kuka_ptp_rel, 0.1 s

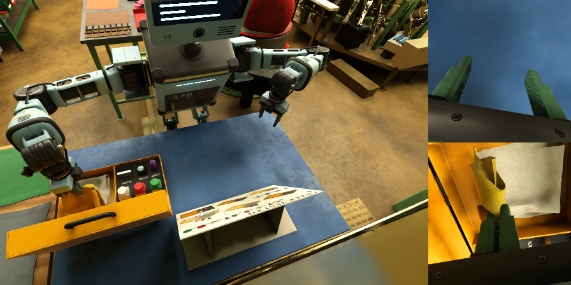R joints 122 82 -85 102 -89 96 110, 451 -501 114, 5 0 -100, -100 1 -5, 3. L joints 137 69 -93 135 105 -95 6, 353 282 139, -1 0 -100, 87 49 -1, 67. Torso joints 387. Base. Camera 875 -201 812, -56 24 -80, 33 94 6

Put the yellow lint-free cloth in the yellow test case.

R: PTP_REL {A1 -0.43, A2 2.26, A3 0.06, A4 2.88, A5 -0.80, A6 -1.80, A7 0.55}
R: GRIP(5.3)
L: PTP_REL {A1 -0.02, A2 -0.01, A3 -0.01, A4 -0.05, A5 -0.02, A6 0.01, A7 -0.04}
